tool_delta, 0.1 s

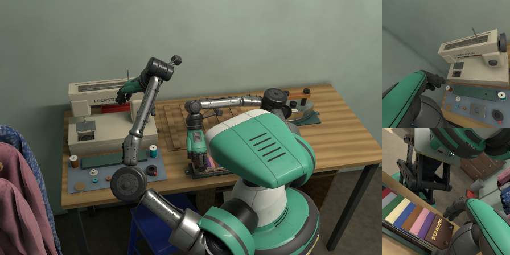R 75 1147 1068, -2 100 -1, 22 -1 -98, 65, tips 15 7 125, 23 86 126, 7 87 126, -10 40 59, -21 39 54. L -139 830 1017, 0 100 0, 80 0 -60, 96, tips 15 12 123, 21 -106 124, 4 -106 125, -13 -107 122, -28 -104 102. Base. Camera 1986, 3 67 74, 100 -4 0

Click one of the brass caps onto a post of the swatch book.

R500501495500500500501t500500500i500500500m499501500r500500503l500500502 B500500500
